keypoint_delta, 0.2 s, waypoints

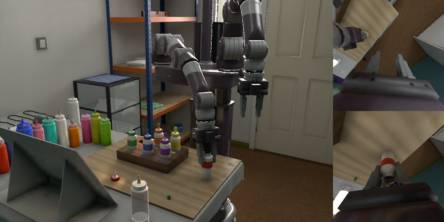R 150 509 1013, 5 98 -17, 96 0 28, 40. L 300 326 1017, 0 100 1, 100 0 1, 45. Base. Camera 597, 0 30 95, 100 1 0

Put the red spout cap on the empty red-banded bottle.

R495465516511500504490500498 L493495501501500497501501499 B500500500
